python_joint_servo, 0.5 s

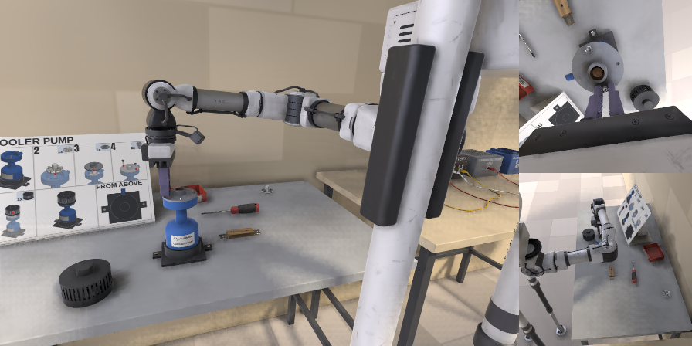R joints 3 91 -85 100 -88 94 18, 589 378 183, 0 0 -100, -98 18 0, 12. Torso joints 685. Base. Camera -93 407 441, 88 -36 -31, -36 -93 4
arm.servo_j([0.050, 1.590, -1.484, 1.749, -1.533, 1.647, 0.314])
arm.gripper.move(0.012)
torso.move(0.685)
base.move(0.000, 0.000, 0.000)

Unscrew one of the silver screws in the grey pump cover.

arm.servo_j([0.050, 1.609, -1.499, 1.745, -1.515, 1.633, 1.509])
torso.move(0.684)
